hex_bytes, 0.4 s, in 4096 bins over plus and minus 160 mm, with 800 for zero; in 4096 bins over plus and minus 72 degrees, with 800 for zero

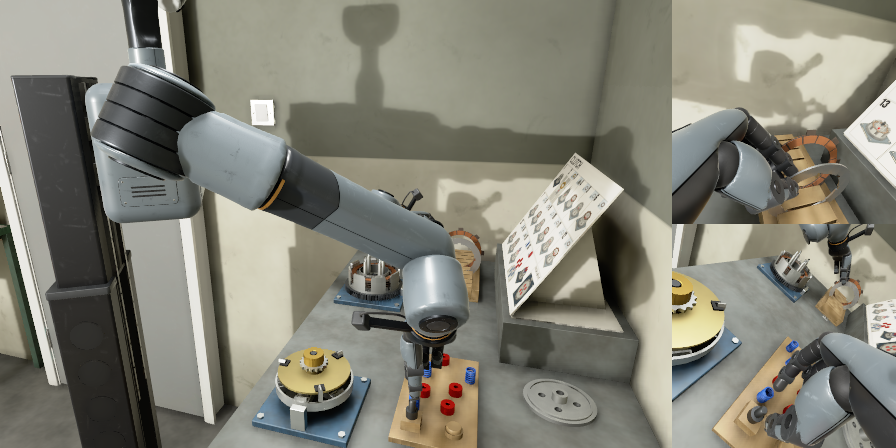R 115 430 573, 0 100 0, 18 0 98, 13, tips 17 26 124, 25 67 125, 6 43 75, -13 40 67. L 283 405 1124, 69 70 -19, -30 4 -95, 0, tips 17 -38 124, 24 -53 125, 6 -54 125, -13 -40 67. Base. Camera 524, 0 30 95, 100 1 0

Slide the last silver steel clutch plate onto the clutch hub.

800800800800800800DD78008008008008008008008008008008008008CE7F872D7F98017F9FFF82C6CA7567F189F7AA8008AF7A38008007C3800800800
